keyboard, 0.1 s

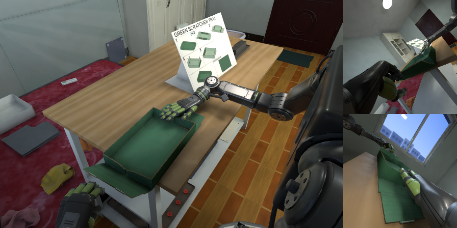R 44 627 699, -33 85 -41, -73 -51 -47, 30, tips 55 104 74, 26 143 96, 4 154 102, -17 145 97, -40 122 85. L -194 556 320, 8 70 71, -9 72 -69, 27, tips 15 -26 125, 21 -68 125, 4 -68 126, -12 -69 122, -28 -71 109. Base. Camera 1384, 0 63 78, 100 0 0

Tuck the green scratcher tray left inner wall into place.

R> z2 L> d1 w2
